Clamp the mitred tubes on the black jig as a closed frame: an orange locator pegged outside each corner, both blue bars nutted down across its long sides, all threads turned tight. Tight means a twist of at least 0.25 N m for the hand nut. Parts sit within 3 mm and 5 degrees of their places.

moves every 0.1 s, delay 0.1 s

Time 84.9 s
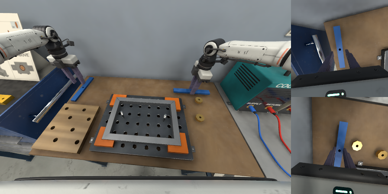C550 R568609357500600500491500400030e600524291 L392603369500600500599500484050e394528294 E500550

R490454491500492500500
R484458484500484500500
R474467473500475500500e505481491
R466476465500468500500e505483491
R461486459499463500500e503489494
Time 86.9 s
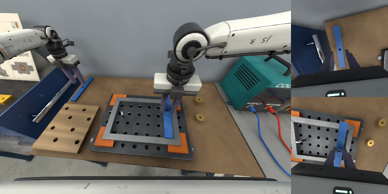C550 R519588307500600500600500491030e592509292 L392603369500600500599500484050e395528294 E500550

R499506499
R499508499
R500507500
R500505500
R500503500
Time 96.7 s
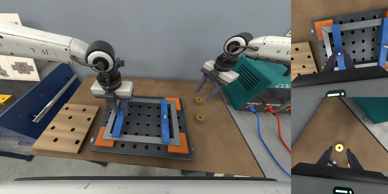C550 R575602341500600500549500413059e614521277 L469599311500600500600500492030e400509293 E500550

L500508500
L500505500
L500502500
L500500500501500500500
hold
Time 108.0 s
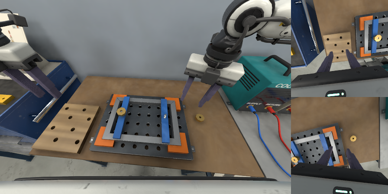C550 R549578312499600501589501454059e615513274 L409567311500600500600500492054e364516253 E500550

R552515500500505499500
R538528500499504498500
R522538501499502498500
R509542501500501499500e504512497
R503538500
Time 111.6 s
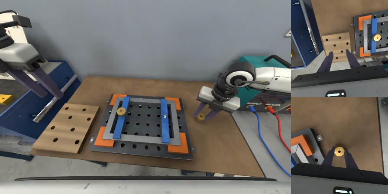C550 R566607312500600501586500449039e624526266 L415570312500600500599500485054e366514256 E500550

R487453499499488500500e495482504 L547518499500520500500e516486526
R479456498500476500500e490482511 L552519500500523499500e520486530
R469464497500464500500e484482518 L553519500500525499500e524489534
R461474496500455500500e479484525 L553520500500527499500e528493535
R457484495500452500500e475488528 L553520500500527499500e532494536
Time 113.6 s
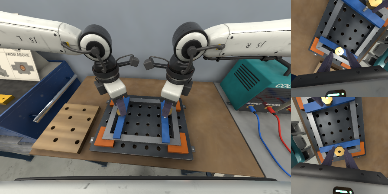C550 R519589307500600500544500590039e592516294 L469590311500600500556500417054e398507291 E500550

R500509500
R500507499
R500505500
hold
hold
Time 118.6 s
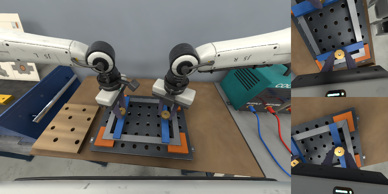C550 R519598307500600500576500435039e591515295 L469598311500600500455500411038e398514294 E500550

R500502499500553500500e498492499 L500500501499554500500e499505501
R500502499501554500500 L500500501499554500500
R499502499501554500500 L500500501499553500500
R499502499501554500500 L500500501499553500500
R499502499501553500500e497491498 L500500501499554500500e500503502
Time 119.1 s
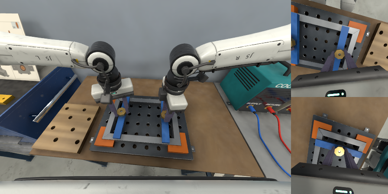C550 R519598307500600500477500403039e590512294 L469598311500600500400500501038e397518294 E500550

R499502500501553500500 L500500501499554500500
R499502500501554500500 L500500501499553500500
R499502500501554500500e497490498 L500500501499553500500
R499502500501550500500 L501500501499550500500
R499502500501531500500 L501500501499531500500
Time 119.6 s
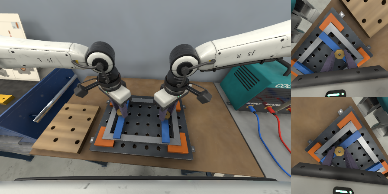C550 R519598306500600500410500457039e589507293 L469598311500600500439500579038e396521294 E500550

R499501500501511500500 L501500501499511500500
hold
hold
R500502500501501500512 L501500501500499500512
hold
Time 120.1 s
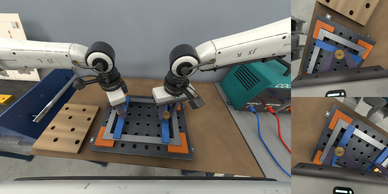C550 R519598306500600500403500474039e589507293 L469598311500600500454500589038e396521294 E500550

hold
L500500500499500500500
R500500500500496500500 L500500499499496500500e502496500
R500500501500475500500 L500500499500476500500e501493499
R500500501500454500500 L500500500501454500500
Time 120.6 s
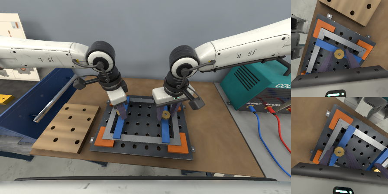C550 R519599306500600500413500451051e589507293 L469598311500600500434500575050e397520294 E500550

R500500501500445500500 L500500500500444501500
R500500501500443500500e503507501 L500500500500442500500
R500500501500442500500 L500500500500442500500
R500499500500442500500 L500500500500442500500e501493499
R500500500500442499500 L500500500500442500500
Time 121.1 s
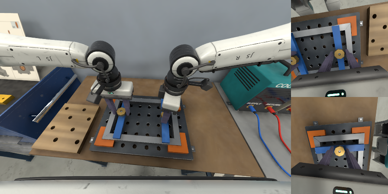C550 R519599307500600500492500400051e591512294 L469598311500600500401500486050e397517294 E500550

R500500500500442500500 L500500500500442500500
R500501500500442500500e501505501 L500500500500443500500e502493499
R500500500500442500500 L500500500500443500500
R500500500500442499500 L500500500500442500500
R500500500500443499500 L500501500500442500500e503493499
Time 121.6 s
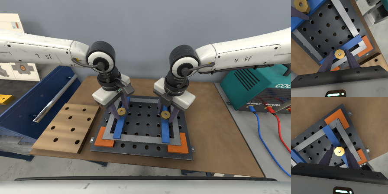C550 R519599307500600500585500447051e591516295 L469598311500600500466500406050e398514294 E500550

R499500500500443500500 L500500500500442500500
R500500500500442500500e502504500 L500499500500442500500
R500500500500442500500 L500500500500442500500
R500500500500442499500 L500500500500443500500e503490498
R500500500500442499500 L500500500500443501500
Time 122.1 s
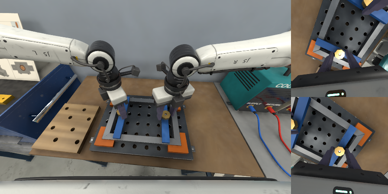C550 R519599307500600500586500550051e592519295 L469598311500600499568499426050e399510293 E500550

R500500500500446500460 L500500500500446501460
R500500500500467500460 L500500500500466500460
R500501500500488500460 L500500500501488500460
hold
R500500500 L500500500500500500460
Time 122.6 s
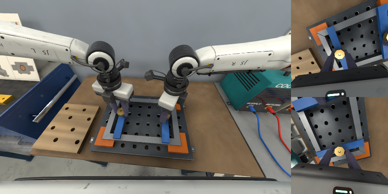C550 R519599307500600500549500587039e592521295 L469598311500600500595500470038e400508292 E500550

R500500500500501500461
R500500500500505500500e500494499 L500500500500504500500
R500500500500524500500 L500500500500525500500
R500500500500546500500 L500500500500546500500
R500500500500556500500 L500500500500556500500e498506501
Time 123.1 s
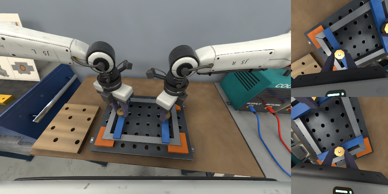C550 R519599307500600500577500564039e592519295 L469598311500600500579500439038e399510293 E500550

R500500500500557500500 L500500500500558500500
R500500500500558500500e499493499 L500500500500558500500
R500500500500558500500 L500500500499558500500
R500500500500558500500 L500500500499558500500
R500500500500558500500 L500500500499558500500e498505501
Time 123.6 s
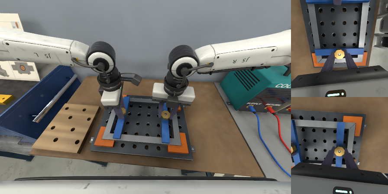C550 R519599307500600500592500461039e591517295 L469598311500600500482500402038e398514294 E500550

R500500500500558500500 L500500500499558500500
R500500500501558500500e499490498 L500500501499557500500
R500500500501558500500 L500500501499557500500
R499500500501558500500 L500500501499558500500e499505501
R499500500501558500500 L500500501499558500500
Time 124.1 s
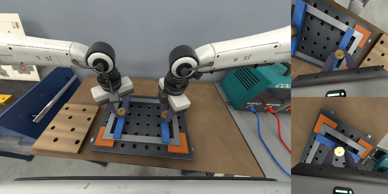C550 R519599307500600500508500400039e590513294 L469598311500600500404500471038e397517294 E500550

R499500500501557500500e498490498 L500500501499558500500
R500500500501557500500 L500500501499558500500
R500500500501558500500 L500500501499558500500e500504501
R500500500501558500500 L500500501499558500500
R500500500501554500500 L500500501499554500500
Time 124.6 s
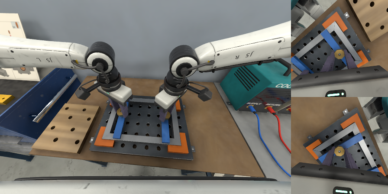C550 R519599307500600500415500447039e589509294 L469598311500600500430500571038e396520294 E500550

R500500500501534500500e497492498 L500500501500533500500
R500500500501512500500 L501500501500512500500
hold
hold
R500499500501500500512 L501500501500499500512
hold
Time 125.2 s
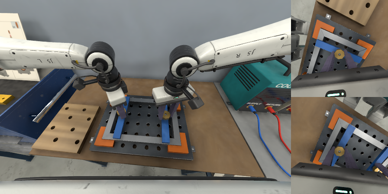C550 R519599307500600500403500474039e588507293 L469598311500600500455500589038e396521294 E500550

hold
R500500501
hold
hold
R500500500500496500500 L500500499499496500500
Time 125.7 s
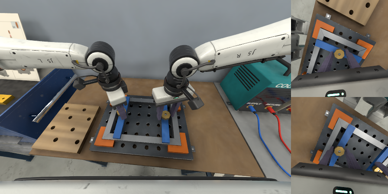C550 R519599307500600501403500474051e588507293 L469598311500600500454500589050e396521294 E500550

R500500500500475500500 L500500499500476500500e502496500
R500500500500454500500 L500500500500454501500
R500500500500445499500 L500500500500444501500
R500500500500443499500 L499500500500442500500e502493499
R500500500500442500500 L499500500500442500500
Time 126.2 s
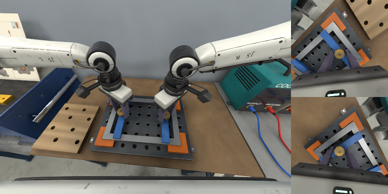C550 R519599307501600501441501419051e589511294 L469598311500600500408500540050e397519294 E500550

R500500500500442500500e503506501 L500500500500442500500
R500500500500442500500 L501500500500442500500
R500500500500442499500 L500500500500442500500
R500500500500442499500 L500500500500442500500e500493498
R500500500500442500500e501504500 L500500500500442500500
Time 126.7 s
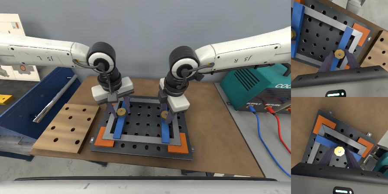C550 R519599307500600501554500416051e591515295 L469599311500600499430500429050e398516294 E500550

R500500500499442500500 L500500500500443500500
R500500500500443499500 L500500500500443500500
R500500500500443499500 L500500500500442501500e503491499
R500500500500442500500 L500500500500442501500
R500500500500442500500e502503500 L500500500501442500500
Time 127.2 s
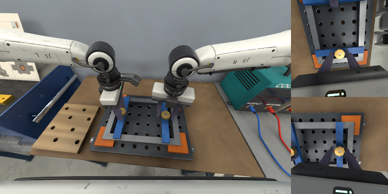C550 R519599307500600500600500498051e592518295 L469598311500600499520499402050e399512293 E500550

R500501500500442499500 L500500500501442500500
R500500500500442499500 L500500499500442500500e503491498
R500500500500446500460 L500500500500447500460
R500500500500467500460 L500499500500467500460
R500500500500488500460 L500499500500488500460
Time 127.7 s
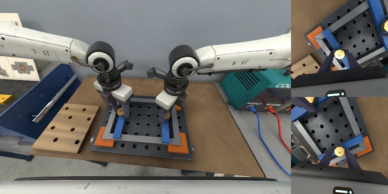C550 R519599307500600500554500584051e592520295 L469598311500600500594500466050e400508292 E500550

hold
R500500500500500500460 L500500500500500500460
R500500500500501500490 L500500500500500500490
R500500500500505500490 L500500500500504500490
R500500500500524500490 L500500500500525500490
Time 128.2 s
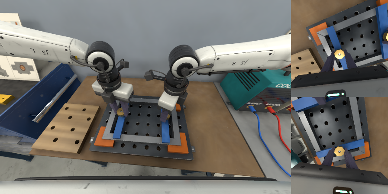C550 R519599307500600500551500586039e592520295 L469598311500600500595500469038e400508292 E500550

R500500500500546500500e500493499 L500500500500546500500
R500500500500556500500 L500500500500556500500
R500500500500557500500 L500501500500558500500e499506502
R500500500500558500500 L500501500500558500500
R500500500500558500500 L500501500500558500500
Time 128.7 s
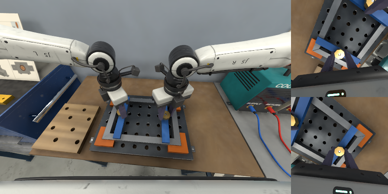C550 R519599307500600500599500515039e591518295 L469599311500600500535500406038e399512293 E500550

R500500500500558501500e499493498 L500501500500558500500
R500500500500558501500 L500501500500558500500e499506501
R500500500500558500500 L500501500499558500500
R499500500501558500500 L500501500499557500500
R499500500501558501500 L500501500499557500500e498505501
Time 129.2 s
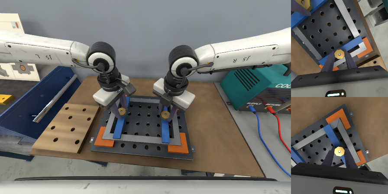C550 R519599307501600500559499419039e591515295 L469598311500600500433500425038e397516294 E500550

R499500500501558501500 L500501500499558500500
R499500500501557500500e499490498 L500501500499558500500
R499500500501557500500 L500501500499558500500
R499500500501558500500 L500501500499558500500e500504501
R499500500501558500500 L500501500499558500500
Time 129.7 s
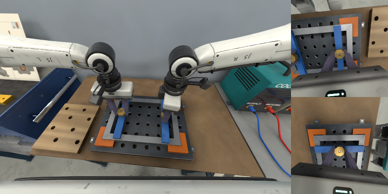C550 R519599307500600499456500410039e589511294 L469599311500600501403500524038e397519294 E500550

R499500500501558500500e496490498 L500501500499558500500
R499500500501554500500 L500501500499554500500
R500500500501534500500 L500500500499534500500
hold
hold
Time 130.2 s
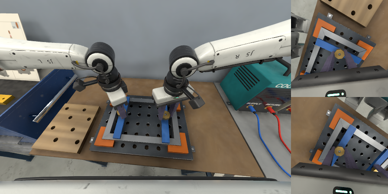C550 R519599307500600500403500474039e589508293 L469599311500600500454500589038e396521294 E500550

hold
R500500500501500500512 L500500500499500500512
hold
hold
hold
hold
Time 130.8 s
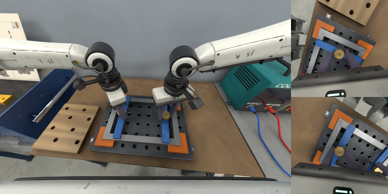C550 R519599306500600500403500474051e589508293 L469599311500600500454500589050e396521294 E500550

R500500501
R500500501500487500500 L500501500500487501500
R500500501500464500500 L500501500500464501500e502494500
R500500500500448500500e501505501 L500500500500448500500
R500500500500443499500 L500499500500443500500
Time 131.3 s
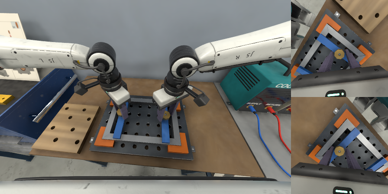C550 R519599307500600500425500434051e589509293 L469599311500600500419500559050e397519294 E500550

R500500500500442499500 L500499500500442500500
R500500500500442500500 L500500500500442500500e501494499
R500500500500442500500 L500500500500442500500
R500500500500442500500e502506501 L500500500500442501500
R500501500500443500500 L500500500500443500500
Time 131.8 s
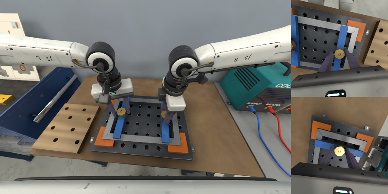C550 R519599307500600500524500403051e590514295 L469599311500600500411500455050e397517294 E500550

R500500500500443500500 L500500500500443500500e502493499
R500500500500442500500 L500500500500442500500
R500500500500442499500 L500500500500442500500
R500500500500442499500e500504501 L500501500500442500500
R500500500500442500500 L500500500500442501500e503491499
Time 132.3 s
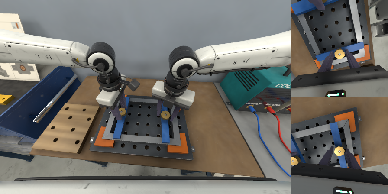C550 R519599307500600500597500477051e591517295 L469599311500600499498499400050e398514293 E500550

R500500500500442500500 L500499500500442501500
R500500500500442499500 L500500500501443500500
R500500500500443499500e499504501 L500500500501443500500e502491498
R500500500500443500500 L500500500500442500500
R500500500500455500460 L501500500500455500460
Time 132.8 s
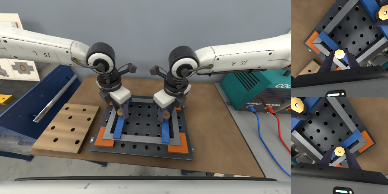C550 R519599307500600500566500575051e592520295 L469599311500600500588500452050e400509293 E500550

R500501500500478500460 L500500500500478500460
R500500500500495500460 L499500500500495500460
R500500500500500500461 L500500500500500500500
hold
L500500500500500500461
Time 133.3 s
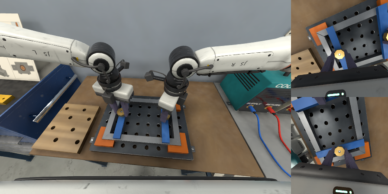C550 R519599307500600500550500587039e592521295 L469599311500600500595500470038e400509293 E500550

hold
hold
R500500500500513500500 L500500500500513500500
R500500500500536500500e498494499 L500500500500536500500e499503501
R500500500500552500500 L500500500500552500500
R500500500500557500500 L500500500500557500500
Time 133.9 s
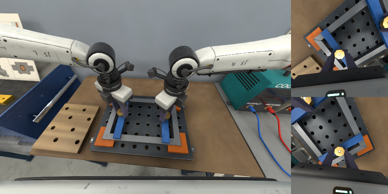C550 R519599307500600500589500546039e592519295 L469599311500600500564500423038e399510293 E500550

R500500500500558500500e499493499 L500500500500558500500
R500500500500558500500 L500500500500558500500e498506501
R500500500500558500500 L500500500500558500500
R500500500500558500500 L500500500499558500500
R500500500500558500500 L500500500499558500500e498505501
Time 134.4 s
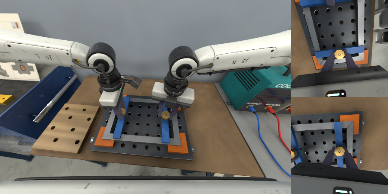C550 R519600307501600500582500442039e591517295 L469599311500600500461500408038e398515294 E500550

R500500500500558500500 L500500500499558500500
R500500500500558501500e498492498 L500500501499558500500
R500500500501558501500 L500500501499558500500
R499500500501558500500 L500500501499558500500e499505501
R499500500501558500500 L500500501499558500500
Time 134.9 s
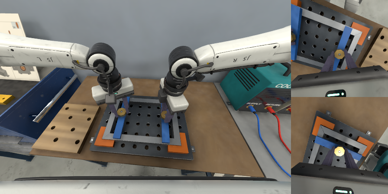C550 R519600307501600500497500400039e590513295 L469599311500600500402500481038e397518294 E500550

R499500500501558501500 L500500501499558500500
R500500500501557500500e498491498 L500500501499557500500e500504501
R500500500501557500500 L500500501499557500500
R500500500501558500500 L500500501499558500500
R500500500501545500500e497491498 L500500501499545500500
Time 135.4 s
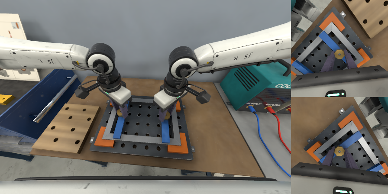C550 R519600307500600500410500456039e589509294 L469599311500600500438500578038e396521294 E500550

R500500500501522500500 L500500501499522500500
hold
hold
R500500500501500500512 L500500501500499500512
hold
hold
